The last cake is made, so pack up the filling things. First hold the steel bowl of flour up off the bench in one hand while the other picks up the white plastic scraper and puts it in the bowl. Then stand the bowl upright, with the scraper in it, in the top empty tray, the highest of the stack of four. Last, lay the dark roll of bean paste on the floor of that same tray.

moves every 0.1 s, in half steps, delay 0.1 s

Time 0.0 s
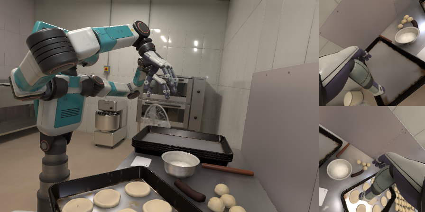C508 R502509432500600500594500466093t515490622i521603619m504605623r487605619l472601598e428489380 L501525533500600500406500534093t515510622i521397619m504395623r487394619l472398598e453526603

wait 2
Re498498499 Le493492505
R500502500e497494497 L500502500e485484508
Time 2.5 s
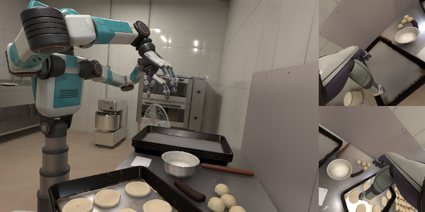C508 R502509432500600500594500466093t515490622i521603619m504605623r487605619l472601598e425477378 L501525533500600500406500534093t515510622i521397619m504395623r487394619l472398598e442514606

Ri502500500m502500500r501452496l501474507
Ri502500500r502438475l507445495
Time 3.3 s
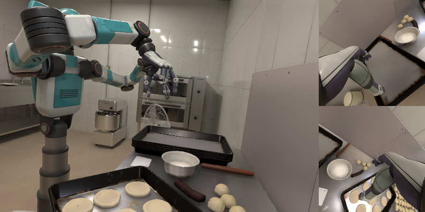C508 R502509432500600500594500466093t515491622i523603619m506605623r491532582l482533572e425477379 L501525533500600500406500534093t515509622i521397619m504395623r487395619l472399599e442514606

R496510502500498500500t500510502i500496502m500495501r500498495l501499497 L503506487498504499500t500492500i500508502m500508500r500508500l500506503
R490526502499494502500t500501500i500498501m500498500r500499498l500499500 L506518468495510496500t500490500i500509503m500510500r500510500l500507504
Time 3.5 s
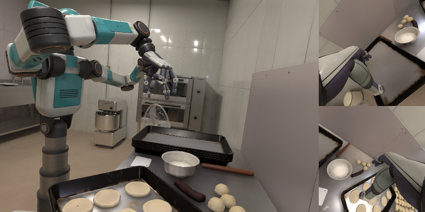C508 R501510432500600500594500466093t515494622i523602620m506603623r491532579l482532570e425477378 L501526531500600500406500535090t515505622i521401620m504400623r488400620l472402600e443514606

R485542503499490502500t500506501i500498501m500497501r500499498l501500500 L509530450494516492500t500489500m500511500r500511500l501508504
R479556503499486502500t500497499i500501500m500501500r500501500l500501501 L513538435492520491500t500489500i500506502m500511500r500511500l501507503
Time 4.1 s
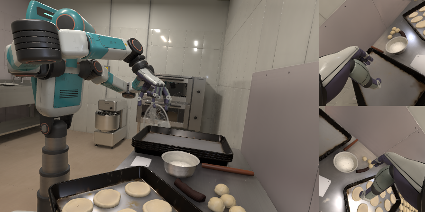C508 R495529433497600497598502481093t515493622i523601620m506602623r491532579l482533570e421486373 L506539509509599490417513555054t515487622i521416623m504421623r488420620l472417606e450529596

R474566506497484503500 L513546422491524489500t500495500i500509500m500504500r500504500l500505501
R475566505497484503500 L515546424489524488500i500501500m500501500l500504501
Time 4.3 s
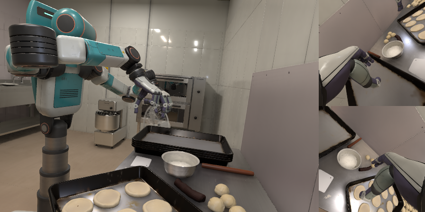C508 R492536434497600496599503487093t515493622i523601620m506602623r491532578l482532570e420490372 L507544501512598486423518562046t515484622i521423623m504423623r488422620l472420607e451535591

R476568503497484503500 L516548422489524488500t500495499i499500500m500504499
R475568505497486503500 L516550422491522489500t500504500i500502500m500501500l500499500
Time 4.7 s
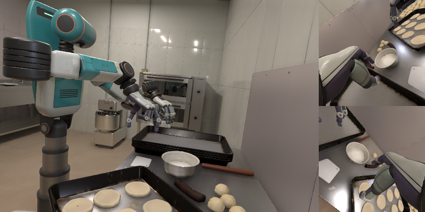C508 R487551435495600493600505498093t515493622i523601620m506602623r491532578l482532571e418498370 L511555483516596477437528573044t515483622i521424623m504425623r488424620l472422607e453546580

R478566505497484503500e490526494 L516570425491524489500t501487498i500507499m500503499l500501500
R479554506499488502500e491522495 L516572432491520489500t500498500i500500499m499500500
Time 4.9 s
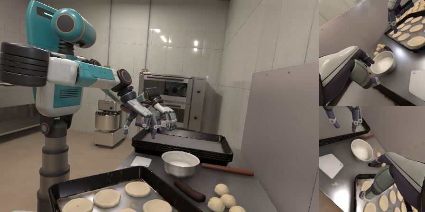C508 R484559435494599492600506504093t515493622i523601620m506602623r491532578l482532571e417501369 L513563474517595472445533577038t516479622i521427623m504425623r488424620l472423607e454551574

R483540504499492502500 L513570441492518491500i500498500m500499500
R490524502499494502500 L509556458494514492500
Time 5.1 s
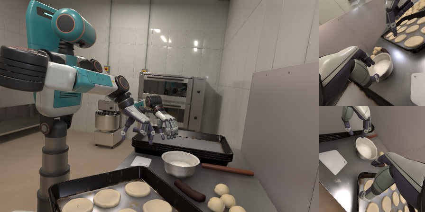C508 R482563436494599491600507507093t515493622i523601620m506602623r491532578l482532571e416503369 L515571467518593468452537580037t515478622i521426623m504425623r488424620l472423607e453554570

R496510502 L505542475495508496500
R499502502 L501526493
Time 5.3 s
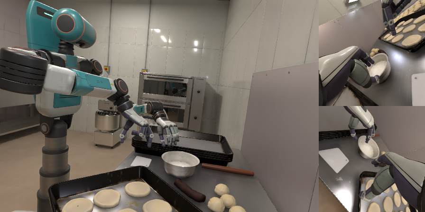C508 R482565436494599491599507508093t515493622i523601620m506602623r491532578l482532571e416503369 L516576464519592466456539581040t515480622i521425623m504425623r488424620l472423607e453555568

L498512499
hold
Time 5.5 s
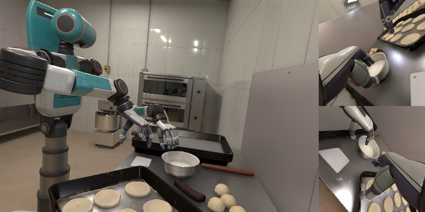C508 R482565436494599491599507508093t515493622i523601620m506602623r491532578l482532571e416504369 L516577464519592466456539581041t515480622i521425623m504425623r488424620l472423607e453556568

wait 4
L500498503
hold
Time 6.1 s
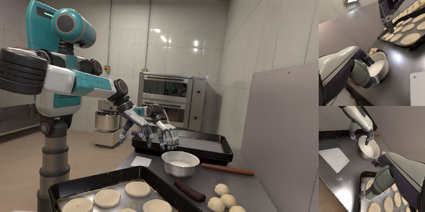C508 R482565436494599491599507508093t515493622i523601620m506602623r491532578l482532571e416504369 L516577464519592466455539581041t515480622i521425623m504425623r488424620l472423607e453556568

R497498500
L498498499
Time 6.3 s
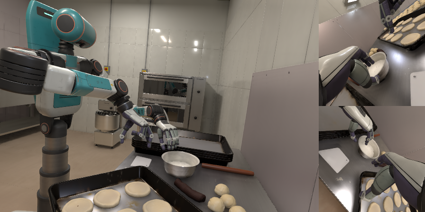C508 R482565436494599491599507508093t515493622i523601620m506602623r491532578l482532571e416504369 L516577464519592466455539581041t515480622i521425623m504425623r488424620l472423607e453556568

hold
L500500500t500498500i500503500m500501500r500503500l500507501
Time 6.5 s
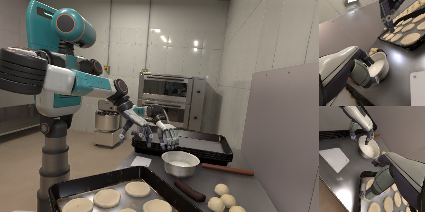C508 R482565436494599491599507508093t515493622i523601620m506602623r491532578l482532571e416504369 L516577464519592466455539581041t515480622i521425623m504425623r488424620l472423607e453556568

L501512498t500495500i500506500m500505500r500506500l500511501
L501526496t500495500i500506500l500508500
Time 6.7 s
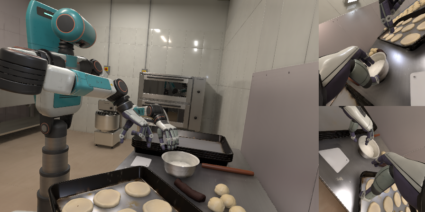C508 R482565436494599491599507508093t515493622i523601620m506602623r491532578l482532571e416504369 L516577464519592466456539581039t515479622i521426623m504425623r488426620l472426608e453556567

L502546491t500495500i500506500m500505500r500506500l500502500
L506556490t500496500i500506500m500505500r500506500l500501500
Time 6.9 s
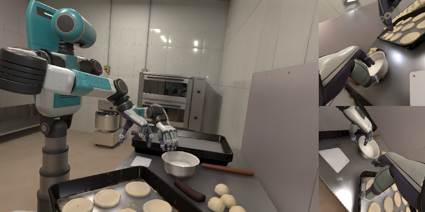C508 R482565436494599491599507508093t515493622i523601620m506602623r491532578l482532571e416504369 L516581464519592466455539581031t515476622i521431623m504429623r488430620l472432608e452557566

L505550491t500496500i500506499m500505500r500506500l500504500
L502534494t500496500i500507499m500505500r500506500l500503500
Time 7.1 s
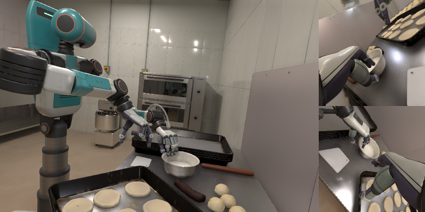C508 R482565436494599491599507508093t515493622i523601620m506602623r491532578l482532571e416504369 L517588462518592466456539581025t515473622i521434623m504432623r488434620l472432608e451559565

L500518497t500495500m500505500r500506500l500504500
Lt500495500i500502500m500505500r500506500l500506500
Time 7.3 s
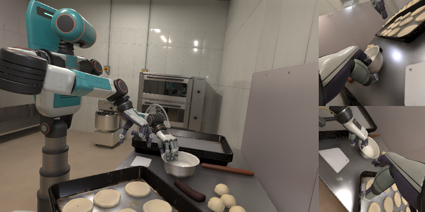C508 R482565436494599491599507508093t515493622i523601620m506602623r491532578l482532571e416504369 L517591462518592466455539581019t515471622i521439622m504435623r488437620l472435608e451559564

Lt500495500i500497501m500505500r500506500l500507500
Lt500495500m500505500r500506500l501507499
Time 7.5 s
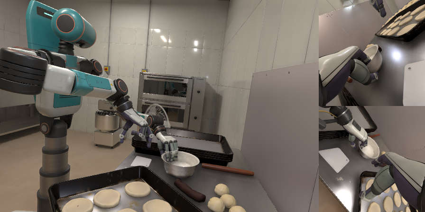C508 R482565436494599491599507508093t515493622i523601620m506602623r491532578l482532571e416504369 L517591462519592466455539581014t515468622i521439622m504438623r488441620l472439608e451559564

Lt499495500m500505500r500506500l501507499
Lt499495500m500505500
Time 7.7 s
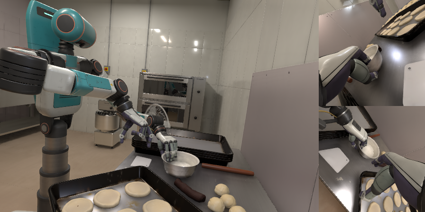C508 R482565436494599491599507508093t515493622i523601620m506602623r491532578l482532571e416504369 L517591462519592466455539581011t516465622i521437623m504441623r488445620l472443607e451559564

Lt500495500m500505500l500501500
Lt500495500m500505500l500496501
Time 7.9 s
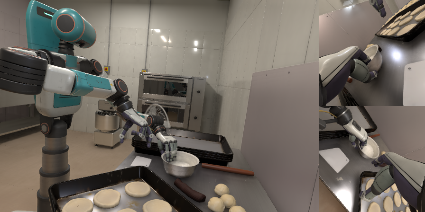C508 R482565436494599491599507508093t515493622i523601620m506602623r491532578l482532571e416504369 L517591462519592466455539581007t515462622i521436623m504445623r488448620l473446607e451559564

Lt501494497i500504499m500500499r500498500l500498500
Lt501488494i500508498m500501498
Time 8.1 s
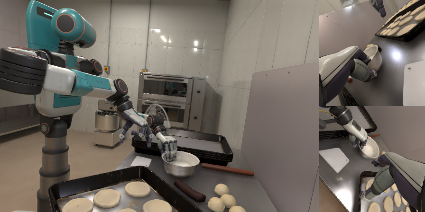C508 R482565436494599491599507508093t515493622i523601620m506602623r491532578l482532571e416504369 L517591462519592466456539581004t515460622i521436623m504447623r488448620l473444607e451559564

Lt501489494i500508498m500502498l500499500
Lt501490495m500504498l500497500
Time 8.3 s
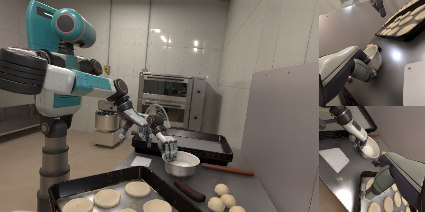C508 R482565436494599491599507508093t515493622i523601620m506602623r491532578l482532571e416504369 L517591462519592466455539581000t516457620i521439622m504446622r488446620l473444607e451559564

Lt501488494i499508498m500505498
Lt501485493i499509498
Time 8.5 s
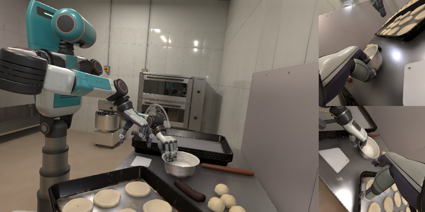C508 R482565436494599491599507508093t515493622i523601620m506602623r491532578l482532571e416504369 L517591462518592466455539581000t516457620i521440622m504447622r488446620l473442607e451559564

Li500509498l500497500
R499498502 L497498500t501484492i500510497m501506497
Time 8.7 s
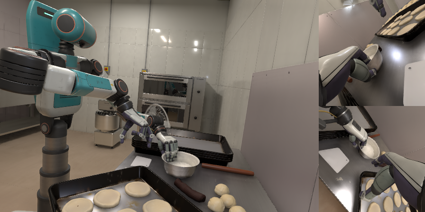C508 R482565436494599491599507508093t515493622i523601620m506602623r491532578l482532571e415504369 L517591462518592466455539581000t516457620i520440622m504447622r488446620l473441607e451559564

Lt501482492i500511497m501507497r500502499
R500500500 L500498500t501481491m501508497r501506498l500498500
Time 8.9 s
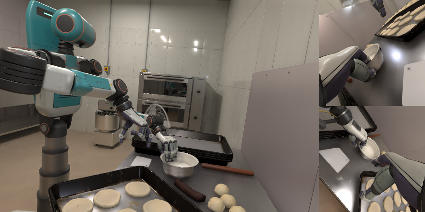C508 R481565436494599491599507508093t515493622i523601620m506602623r491532578l482532571e415504369 L517591462518592466456539581000t516457620i521442622m504447622r487445620l473439607e451559564

R500500500 L502490501l500497500
L502482501t501480490
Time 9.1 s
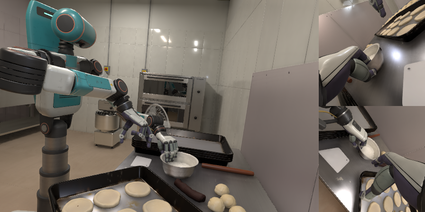C508 R482565436494599491599507508093t515493622i523601620m506602623r491532578l482532571e415504369 L517591462518592466455538581000t516457621i521442622m504447622r488447620l473438607e451559564

L502460501t501479489i499510497m500507496
R499498502 L497440500t501478489i499511497
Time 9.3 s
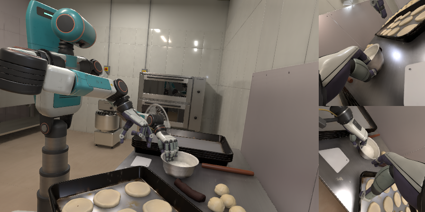C508 R482565436494599491599507508093t515493622i523601620m506602623r491532578l482532571e416504369 L517589462518592466455538581000t516458621i521442622m504448622r488447620l473436607e452558564

R497498500 L496426499t502475487i499512496m500508496l500499500
L499424502t502474486i500513496m501508496r500504498
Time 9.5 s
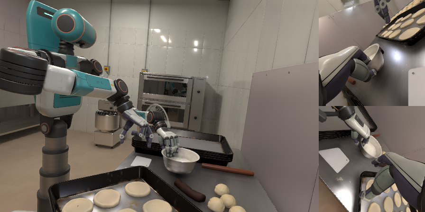C508 R482565436494599491599507508093t515493622i523601620m506602623r491532578l482532571e416504369 L517582462518592466455538581000t516458621i520442622m504448622r488448619l473436607e453557565

L502426501498502499500
L503434503498506499500
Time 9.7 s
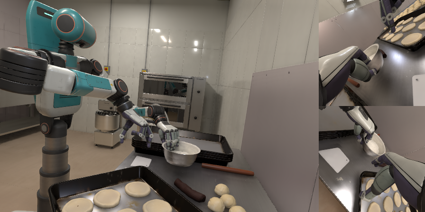C508 R482565436494599491599507508093t515493622i523601620m506602623r491532578l482532571e416504369 L517574462518592466455538581000t516457621i521442622m504448622r488448619l473435607e456555565

R500502506 L506452505498514499500
R502508513 L511472509498522499500
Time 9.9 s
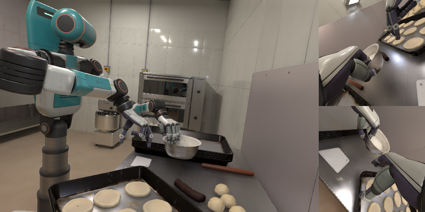C508 R482565436494599491599507508093t515493622i523601620m506602623r491532578l482532571e416504369 L517567462517592465458539582000t516457621i521442622m504448622r487448619l473435607e459551566

R507524535 L512488513500528500500
R512540554 L515494513500530500500
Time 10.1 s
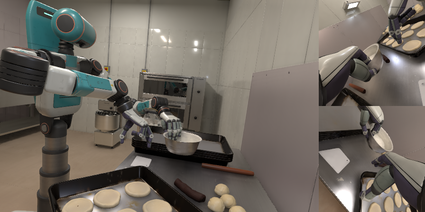C508 R482566438494599491599507508093t515493622i523601620m506602623r491532578l482532571e419506371 L519566463514592464466538586000t516457621i521443622m505448622r487448619l473435607e461548567

R516556571 L515498513498528499500t500475487
R515566578e555546559 L514498512498528499500
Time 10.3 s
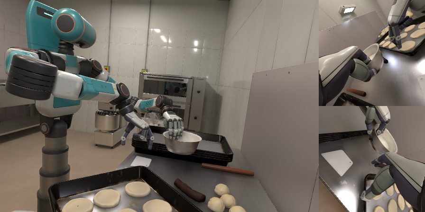C508 R484571445493599491599507508093t515493622i523601620m506602623r491532578l482532571e424510377 L520565465510593463476538589000t516457621i521443622m505448622r487448619l473435607e463546566

R514570580e551546564 L511496509498524499500
R515568573 L509496508498518499500
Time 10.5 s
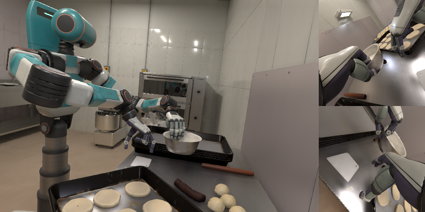C508 R486579454493599491599508508093t515493622i523601620m506602623r491532578l482532571e430515384 L522566466506592462485538591000t516458621i521443622m505448622r487448619l473435607e465545565

R510554550 L503496505
R504536529 L500496503497502500500
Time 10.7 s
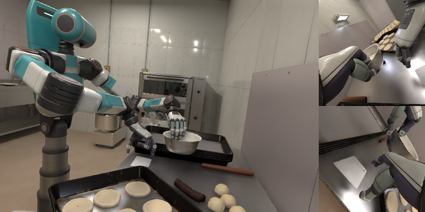C508 R487586461493599491599508508093t515493622i523601620m506602623r491532578l482532571e433520389 L523565466504592462490538592000t516457621i521443622m505448622r487448619l473435607e465545564

R501516511 L497496500
R499506504 L497498500498500499500
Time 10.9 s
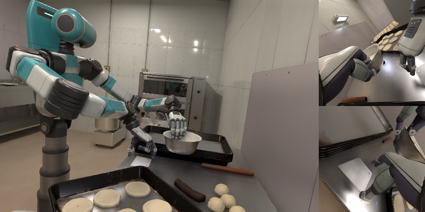C508 R487590463493599491599507508093t515493622i523601620m506602623r491532578l482532571e434522391 L522565467504592461490539592000t516457621i521443622m505448622r487448619l473435607e465545564

hold
hold
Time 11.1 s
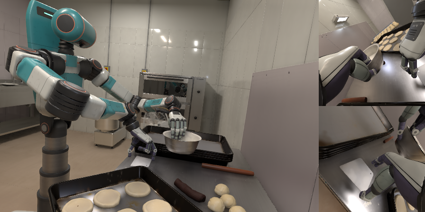C508 R488590463493599491599507508093t515493622i523601620m506602623r491532578l482532571e434522391 L522565467504592461490539592000t516457621i521443622m505448622r487448619l473435607e465545564

hold
hold
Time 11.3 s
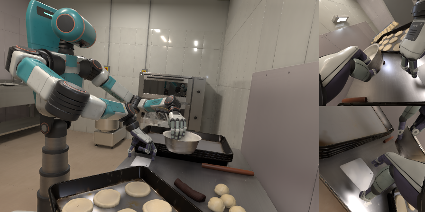C508 R488590463494599491599507508093t515493622i523601620m506602623r491532578l482532570e434522391 L522565467504592461490539592000t516457621i521443622m505448622r487448619l473435607e465545564

hold
R500506500
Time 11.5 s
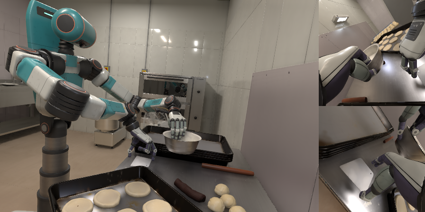C508 R488590463494599491599507508093t515493622i523601620m506602623r491532578l482532570e434522391 L522565467504592461490539592000t516457621i521443622m505448622r487448619l473435607e465545564

R500512500
R498520499
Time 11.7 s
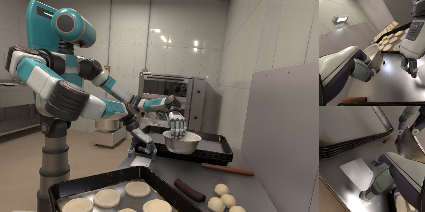C508 R488591463494599491599507508093t515493622i523601620m506602623r491532578l482532571e434523391 L522565467504592461490539592000t516457621i521443622m505448622r487448619l473435607e465545564

R498524499 Lt499475487m500508495r501505498
R500524500
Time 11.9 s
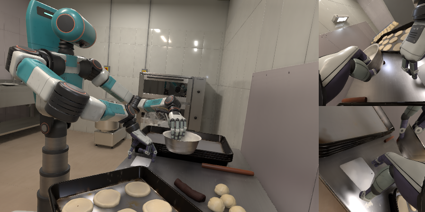C508 R488593463494599491599507508093t515493622i523601620m506602623r491532578l482532571e433524392 L522565467504592461490539592000t516457621i521443622m504448622r487448619l473435607e465545564

R499516502
R496508502
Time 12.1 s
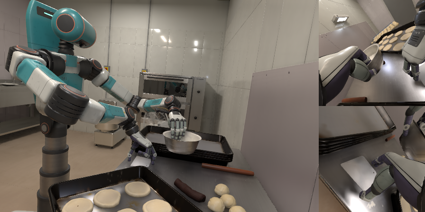C508 R488596463494599491599507508093t515493622i523601620m506602623r491532578l482532571e433525392 L522565467504592461490539592000t516458621i521443622m503448622r488448619l473435607e465545564

R489504501e500500500
R476504503m501500499e498498496 L500498500
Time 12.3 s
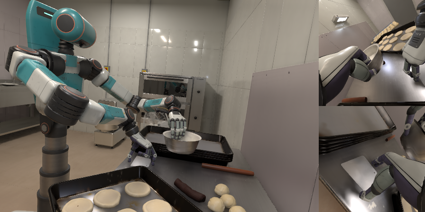C508 R488596463494599491599506508093t515493622i523601620m505603623r491532578l482532571e433525392 L522565467504592461490539592000t516458621i521443622m503449622r488448619l473435607e465545564

R464504506m502498500
R454502508m502496500
